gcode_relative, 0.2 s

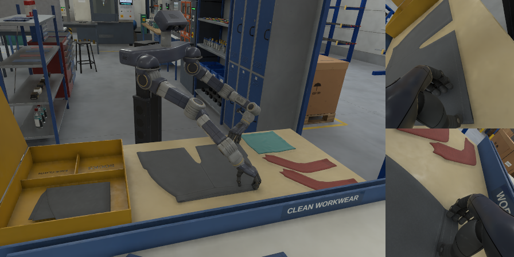R 704 -229 16, 1 0 -100, 82 57 0, 50, tips 15 14 124, 21 79 125, 4 79 125, -12 80 122, -27 82 109. L 466 130 18, 0 0 -100, 42 91 0, 50, tips 15 -14 124, 21 -79 125, 4 -79 125, -12 -80 122, -27 -82 109. Base. Camera 1075 -1331 809, -48 77 -41, 84 55 4

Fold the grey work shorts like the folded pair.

T1 G91 G1 X0.0 Y0.4 Z-0.1 A0.1 B0.3 C-0.1 S50.2
T2 G91 G1 X-0.1 Y-0.6 Z-2.5 A0.0 B0.0 C0.0 S50.2
